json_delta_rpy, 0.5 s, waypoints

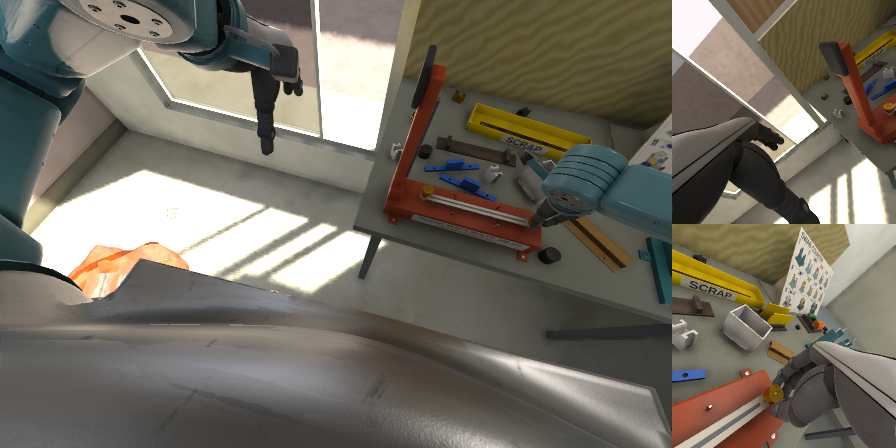R 454 -354 883, 0 -1 -100, 40 -92 0, 12, tips 9 31 124, 24 60 125, 6 55 124. L 386 157 1107, 0 0 -100, -100 0 0, 96, tips 15 12 123, 21 -106 124, 4 -106 125. Base. Camera 120 14 1361, 42 10 -90, 24 -97 0

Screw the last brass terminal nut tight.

{"right": {"position": {"x": 3.8, "y": 2.2, "z": 0.7}, "rotation": {"roll": 0.1, "pitch": -0.1, "yaw": 0.3}, "grip": 0.16, "thumb": {"thumb_x": -0.1, "thumb_y": -1.3, "thumb_z": 0.1}, "index": {"index_x": -0.1, "index_y": 1.1, "index_z": 0.0}, "middle": {"middle_x": 0.0, "middle_y": 1.6, "middle_z": 0.0}}, "left": {"position": {"x": 1.0, "y": 0.5, "z": -0.3}, "rotation": {"roll": -0.1, "pitch": 0.0, "yaw": 0.0}}, "base": {"forward": 0.1, "left": 0.0, "turn_left": 0.0}}
